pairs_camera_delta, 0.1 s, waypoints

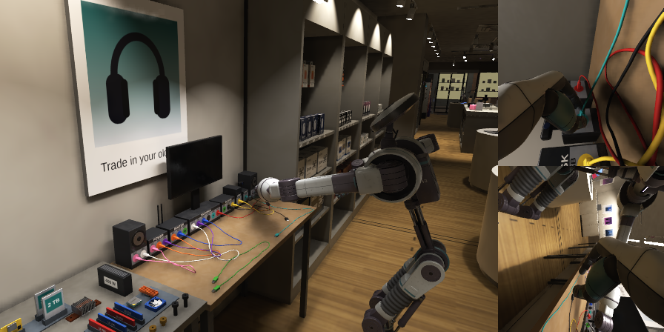R 572 185 2202, -75 65 8, 0 12 -99, 16, tips 21 33 153, 23 84 155, 9 54 92. L 8 216 2399, -68 43 60, -47 37 -80, 3, tips 18 -40 153, 25 -70 155, 9 -56 78. Base. Camera 835, 1 -97 -24

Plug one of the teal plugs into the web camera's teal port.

R: position x=-1 y=+0 z=+0 rotation rx=-0.2 ry=+0.0 rz=+0.1 grip=+1 thumb thumb_x=+0 thumb_y=+0 thumb_z=+0 index index_x=+0 index_y=+0 index_z=+0 middle middle_x=+0 middle_y=+0 middle_z=+0 | L: position x=-1 y=+1 z=+1 rotation rx=+0.0 ry=-0.1 rz=+0.0 grip=-3 thumb thumb_x=+3 thumb_y=-21 thumb_z=-7 index index_x=+3 index_y=+18 index_z=-7 middle middle_x=+0 middle_y=+0 middle_z=+0 | base forward=+0 left=+0 turn_left=+0.0
